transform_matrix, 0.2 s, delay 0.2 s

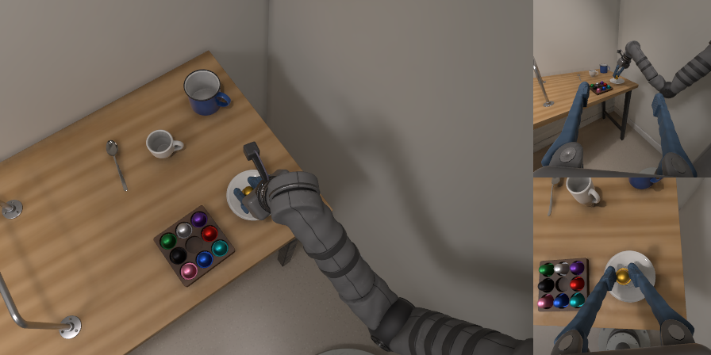R 583 -396 68, 47 -19 -86, -37 -93 0, 24. L 374 121 228, 31 -95 -7, -95 -31 -8, 124. Camera 423 -140 915, 15 -33 -93, -90 -44 1
right matrix: 0.802 -0.368 0.470 0.583 -0.318 -0.930 -0.186 -0.396 0.505 -0.001 -0.863 0.068; gripper: 0.024
left matrix: -0.055 -0.949 0.311 0.374 -0.091 -0.305 -0.948 0.121 0.994 -0.080 -0.070 0.228; gripper: 0.124

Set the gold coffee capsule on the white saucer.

right matrix: 0.805 -0.359 0.473 0.579 -0.310 -0.933 -0.181 -0.408 0.506 -0.001 -0.862 0.054; gripper: 0.021
left matrix: -0.055 -0.949 0.310 0.374 -0.091 -0.305 -0.948 0.121 0.994 -0.080 -0.070 0.228
